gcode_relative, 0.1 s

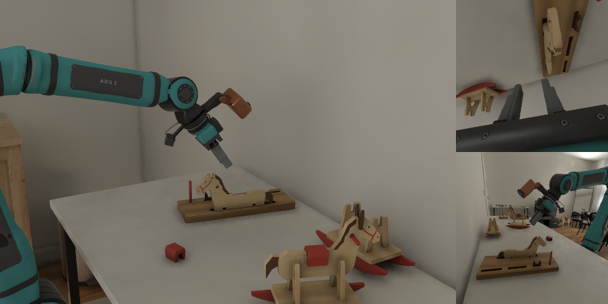R 544 -170 944, 48 -29 -83, 51 86 -1, 33. Camera -505 -1079 1410, 72 62 -30, 65 -76 0

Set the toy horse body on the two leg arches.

G91 G1 X-1.8 Y13.4 Z-7.4 A0.2 B-0.1 C-0.3 S33.3
